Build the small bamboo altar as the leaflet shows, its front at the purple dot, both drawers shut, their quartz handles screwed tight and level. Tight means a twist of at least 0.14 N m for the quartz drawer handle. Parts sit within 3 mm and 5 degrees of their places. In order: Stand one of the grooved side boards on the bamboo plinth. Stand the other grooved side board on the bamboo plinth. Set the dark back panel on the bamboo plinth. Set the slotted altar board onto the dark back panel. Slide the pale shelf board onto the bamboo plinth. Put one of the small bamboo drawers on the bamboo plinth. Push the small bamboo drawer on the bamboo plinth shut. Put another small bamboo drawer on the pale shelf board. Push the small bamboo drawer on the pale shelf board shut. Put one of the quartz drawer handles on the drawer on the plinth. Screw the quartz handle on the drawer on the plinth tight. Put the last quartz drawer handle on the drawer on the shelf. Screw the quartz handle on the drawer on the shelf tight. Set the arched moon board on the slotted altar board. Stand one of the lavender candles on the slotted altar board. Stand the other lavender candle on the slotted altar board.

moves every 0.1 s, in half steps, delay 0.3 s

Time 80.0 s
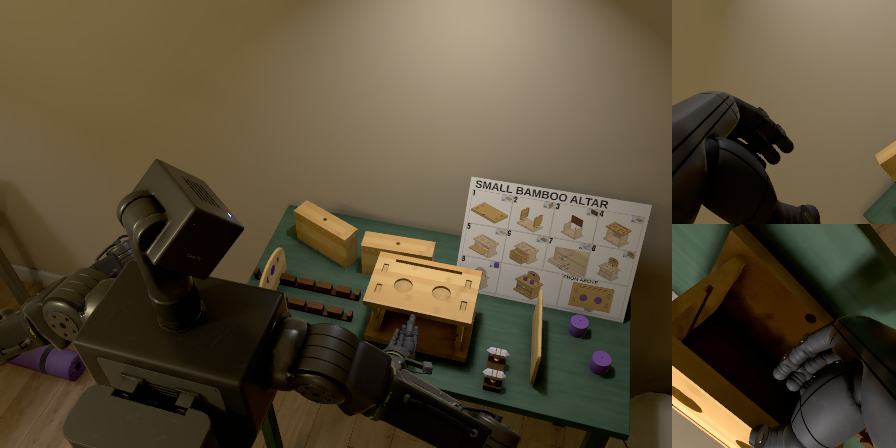C545 R527803470529482594509598516038t513514604i518564605m503564605r490565602l477567592e546753372 L405771525543571556457570444043t512489604i518433605m503433605r490433602l476431592e325751433

R495500479
R489500463
R486500454
R486498454
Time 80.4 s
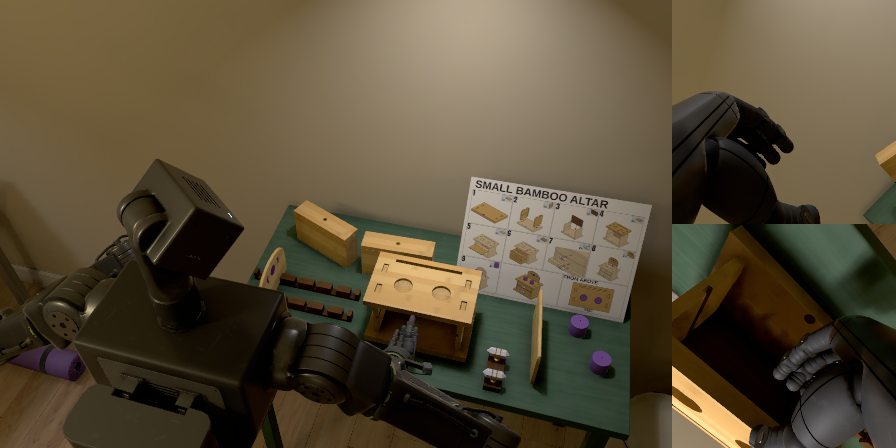C545 R527803468529482594509598516038t513514604i518564605m503564605r490565602l477567592e546752371 L405771525543571556457571444043t512489604i518433605m503433605r490433602l476431592e325751433

R489498466
R495498479
R497500491
hold
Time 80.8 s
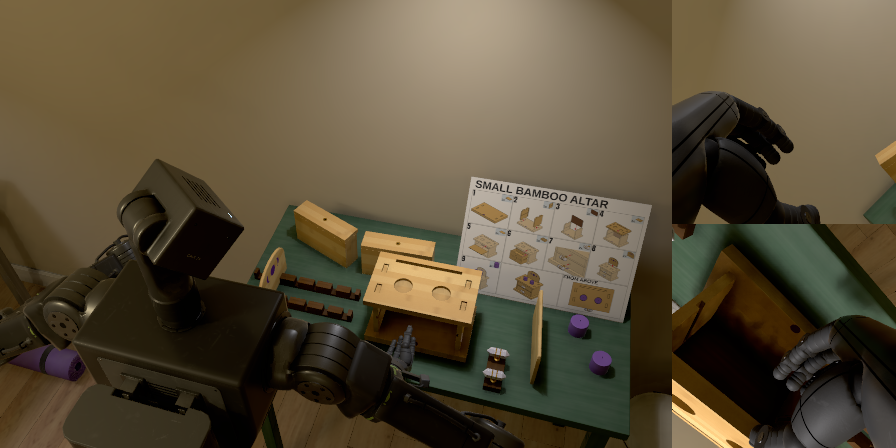C545 R525803460529482594509598516038t513514604i518564605m503564605r490565602l477567592e547751367 L405771524543571556457571444043t512489604i518433605m503433605r490433602l476431592e325751433

hold
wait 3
R499500497e504498505
hold
hold
